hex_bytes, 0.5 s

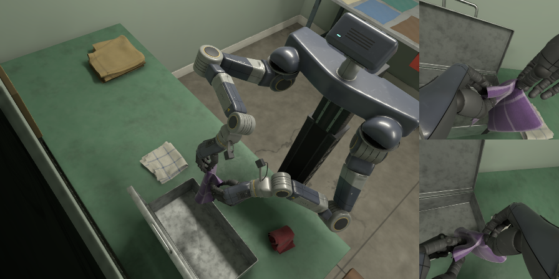R 87 933 553, 16 97 -18, -97 18 14, 0, tips 14 48 121, 21 58 126, 4 55 125, -13 52 122, -27 54 110. L 118 980 518, -58 56 59, 71 0 70, 0, tips 16 -44 122, 21 -58 126, 4 -57 125, -12 -51 122, -28 -53 109. Base. Camera 2041, 8 80 59, 100 -10 0

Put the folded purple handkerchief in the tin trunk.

89C7B78277F08204ABFFF80080080080080080080080080080080080080080080078179973D7C773581AFFF800800800800800800800800800800800800800800800800800800
